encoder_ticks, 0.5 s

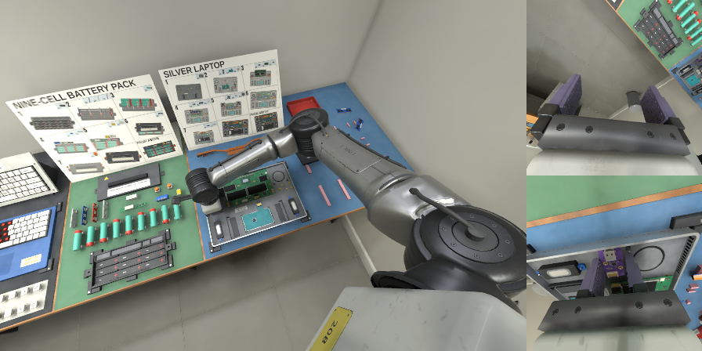R joints 64 30 -91 97 65 -79 9, 485 -111 25, 1 -1 -100, 87 -49 1, 33. L joints 125 60 -112 93 107 -98 31, 511 403 417, 0 0 -100, 0 -100 0, 94. Torso joints 384. Base. Head -48 62. Camera 203 -48 694, 31 -35 -88, -74 -67 0
2778,2392,1009,3150,2791,1148,2150,33,3470,2729,777,3108,3270,931,2403,94,384,0,0,2048,1502,2753

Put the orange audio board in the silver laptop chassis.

2794,2514,1047,3287,2819,1105,2236,30,3470,2730,777,3108,3270,932,2404,94,384,0,0,2048,1503,2753
